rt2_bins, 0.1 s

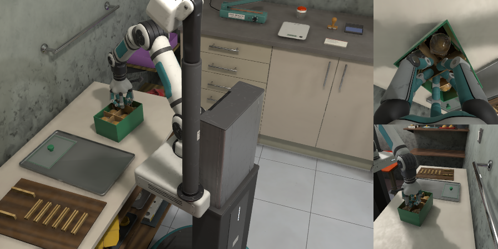R 597 -197 116, -1 1 -100, -6 100 1, 19, tips 0 -21 147, 13 -2 142, 8 13 143, -9 13 143, -14 -2 141. Base. Camera -548 920 1223, 45 -65 -62, -82 -57 0

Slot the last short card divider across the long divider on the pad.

0 128 128 129 128 128 128 221 128 128 128 129 127 129 129 128 129 127 128 129 127 127 129 128 128 128
